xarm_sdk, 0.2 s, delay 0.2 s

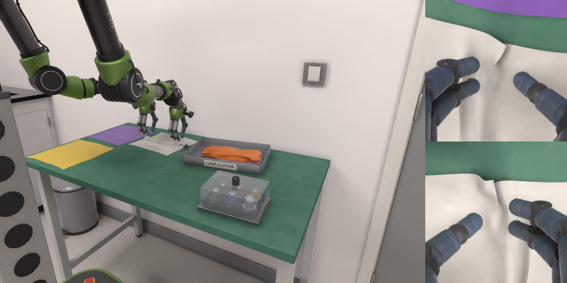R 592 -48 53, -1 0 -100, -100 -8 1, 24, tips 0 -21 146, 12 20 146, -12 19 147. L 583 138 52, -2 0 -100, 100 8 -2, 31, tips 0 25 146, 12 -24 147, -12 -23 147. Base. Camera -318 -840 469, 78 52 -35, 55 -83 0
right.set_servo_cartesian([592.2, -48.0, 52.8, 179.7, 0.1, -85.4])
right.set_gripper_position(160)
right.move_thumb(0.0, -21.4, 145.5)
right.move_index(11.5, 20.3, 146.4)
right.move_middle(-11.5, 18.5, 146.8)
left.set_servo_cartesian([583.0, 138.2, 52.2, -179.0, 0.2, 94.4])
left.set_gripper_position(209)
left.move_thumb(0.0, 25.0, 145.5)
left.move_index(11.5, -23.6, 147.0)
left.move_middle(-11.5, -22.6, 147.3)
base.move(0.0, 0.0, 0.0)

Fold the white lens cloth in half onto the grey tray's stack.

right.set_servo_cartesian([590.8, -50.4, 41.3, 179.7, 0.1, -85.4])
right.set_gripper_position(257)
right.move_thumb(0.0, -28.6, 145.3)
right.move_index(11.5, 26.4, 146.5)
right.move_middle(-11.5, 27.5, 147.0)
left.set_servo_cartesian([588.4, 137.4, 41.8, -179.0, 0.2, 94.4])
left.set_gripper_position(256)
left.move_thumb(0.0, 27.9, 145.8)
left.move_index(11.5, -27.4, 146.9)
left.move_middle(-11.5, -26.7, 146.2)
base.move(0.1, -0.1, 0.0)
